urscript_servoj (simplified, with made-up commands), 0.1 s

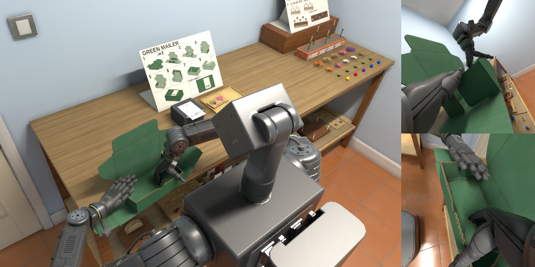R joints 73 31 -92 101 70 -69 34, 448 -50 835, -36 -20 -91, 70 59 -40, 81, tips 12 -12 103, 18 89 104, 4 90 105, -11 90 102, -24 88 86. L joints 28 47 -52 87 137 -41 -88, 481 115 810, 11 -62 -78, -32 72 -62, 22, tips 40 -90 60, 22 -121 81, 4 -129 85, -15 -122 81, -34 -103 71. Torso joints 706. Base. Camera -186 364 1770, 56 -48 -67, -62 -79 5
right: servoj([1.2666, 0.5495, -1.6081, 1.7655, 1.2154, -1.1990, 0.5951])
right: rq_move(0)
right: set_thumb([0.012, -0.012, 0.103])
right: set_index([0.018, 0.089, 0.104])
right: set_middle([0.004, 0.090, 0.105])
right: set_ring([-0.011, 0.090, 0.102])
right: set_little([-0.024, 0.088, 0.086])
left: servoj([0.4858, 0.8185, -0.8995, 1.5149, 2.3859, -0.7135, -1.5387])
left: rq_move(187)
left: set_thumb([0.040, -0.090, 0.060])
left: set_index([0.022, -0.121, 0.081])
left: set_middle([0.004, -0.129, 0.085])
left: set_ring([-0.015, -0.122, 0.081])
left: set_little([-0.034, -0.103, 0.071])
set_torso([0.706])
set_base([0.000, 0.000, 0.0000])

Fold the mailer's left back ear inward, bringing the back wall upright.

right: servoj([1.2751, 0.5510, -1.6011, 1.7590, 1.2512, -1.2136, 0.5618])
right: rq_move(1)
right: set_thumb([0.013, -0.010, 0.104])
right: set_middle([0.005, 0.102, 0.104])
right: set_ring([-0.011, 0.091, 0.102])
right: set_little([-0.024, 0.089, 0.085])
left: servoj([0.4698, 0.8035, -0.9013, 1.4996, 2.3843, -0.7116, -1.5590])
left: rq_move(165)
left: set_thumb([0.052, -0.083, 0.064])
left: set_little([-0.036, -0.099, 0.074])
set_torso([0.705])
set_base([0.000, 0.000, 0.0004])
